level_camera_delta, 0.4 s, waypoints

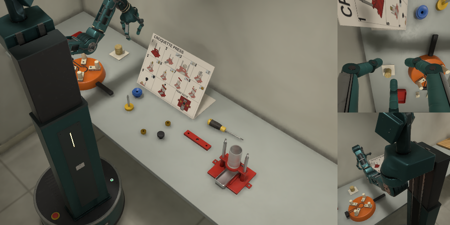R -220 1277 1769, 0 100 0, -96 0 -29, 56, tips 0 -37 152, 32 18 153, -31 18 152. Base. Camera 1537, -1 73 68, 100 1 0

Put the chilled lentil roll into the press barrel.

R501499498500500500501t500500500i500500500m499500500 B557501521
